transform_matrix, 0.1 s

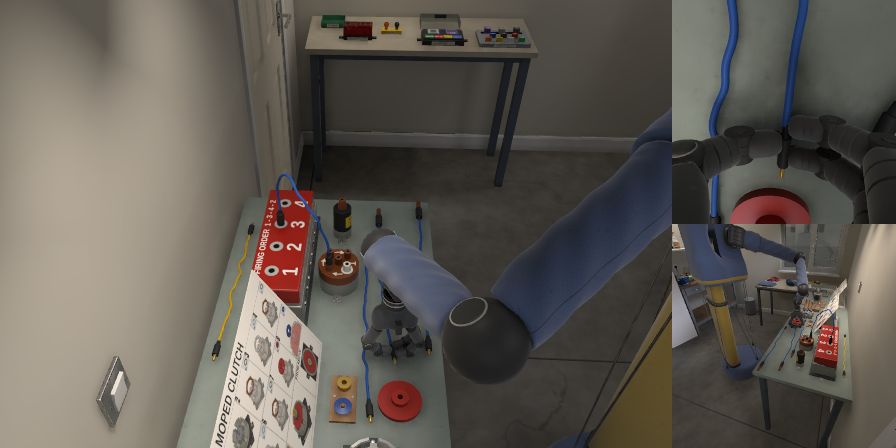R 342 -666 13, 4 4 -100, -69 72 0, 3, tips 0 -12 156, 15 12 159, -15 14 160. Base. Camera 1105 -270 1193, -60 -44 -66, -59 81 -1
matrix: -0.722 -0.691 0.040 0.342 -0.690 0.723 0.036 -0.666 -0.053 -0.002 -0.999 0.013; gripper: 0.003; thumb: 0.000 -0.012 0.156; index: 0.015 0.012 0.159; middle: -0.015 0.014 0.160
base: 0.000 0.000 0.000

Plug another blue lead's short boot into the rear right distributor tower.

matrix: -0.725 -0.688 0.042 0.340 -0.689 0.725 -0.017 -0.669 -0.019 -0.041 -0.999 0.043; gripper: 0.000; thumb: 0.000 0.006 0.144; index: 0.015 -0.006 0.149; middle: -0.015 -0.005 0.149
